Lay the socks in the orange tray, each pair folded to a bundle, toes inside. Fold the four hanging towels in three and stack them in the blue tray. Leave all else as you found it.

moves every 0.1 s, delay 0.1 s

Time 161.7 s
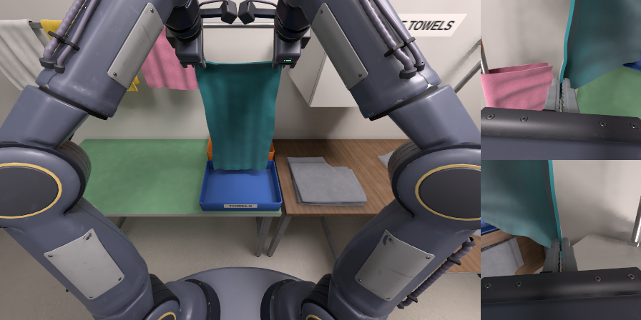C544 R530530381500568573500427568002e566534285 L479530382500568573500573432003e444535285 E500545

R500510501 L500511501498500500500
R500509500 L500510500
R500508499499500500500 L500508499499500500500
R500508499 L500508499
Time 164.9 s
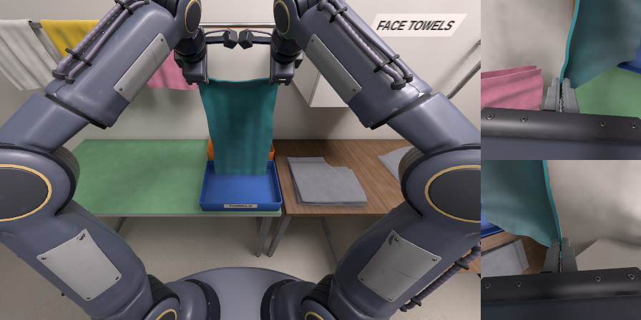C544 R530541384500571571500429571002e569534284 L479541384500571571500571429003e440535284 E500545

R500504496 L500505495
R500504491 L500504491
R500503485 L500503485
R500503481 L500502481
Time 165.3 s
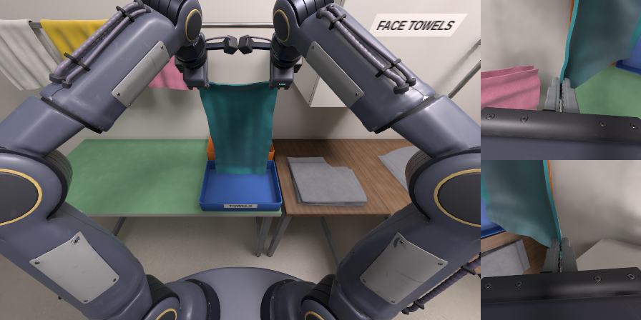C544 R530543382500571571500429571002e571534282 L479543382500571571500571429003e439534282 E500545

R500503479 L500503479
R500503480 L500504480
R500505481499500500500 L500505481499500500500
R499507483 L500506482
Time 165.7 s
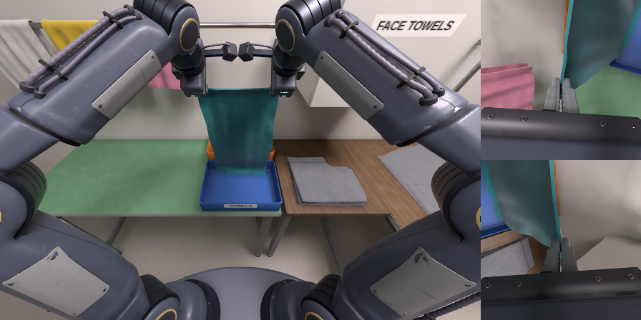C544 R530544375500570571500429570002e575533276 L479545375500571571500571429003e436533276 E500545

R500508483499500500500 L500509483
R500509483498500500500 L500509483499500500500
R500511483 L500511483
R500512483 L500512483499500500500
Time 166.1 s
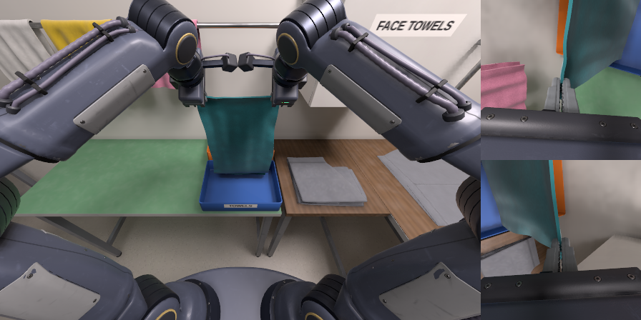C544 R530548368500571570500430571002e578533271 L479548368500571570500570429003e433533270 E500545

R500514483499500500500 L500513484498500500500
R500515483498500500500 L500515483
R500517484 L500517483498500500500
R500518484498500500500 L500518483498500500500
